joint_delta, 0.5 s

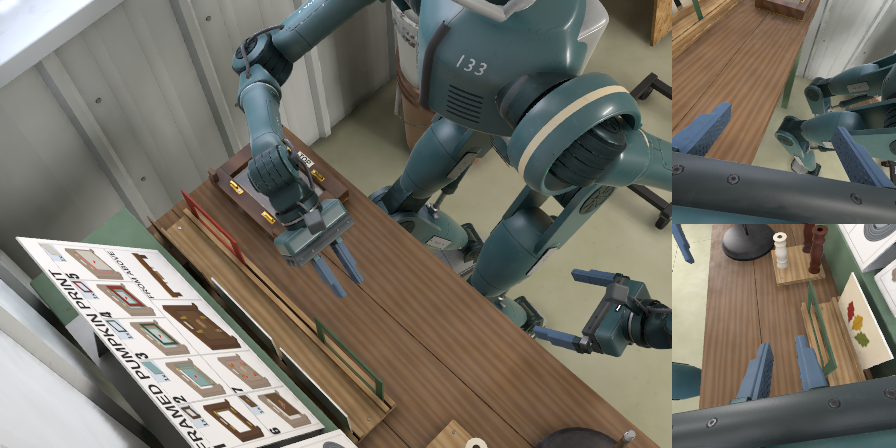R joints 62 9 -64 94 -98 67 -33, 401 162 165, -12 73 -67, 97 24 9, 26. L joints -52 12 69 130 -67 105 -87, 124 343 105, 38 -74 -56, -91 -41 -7, 110. Torso joints 330. Base. Camera 574 649 1307, -16 -45 -88, -87 49 -9

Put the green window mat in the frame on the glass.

R506481498471502498493500 L500500500499500500500500 B500500500
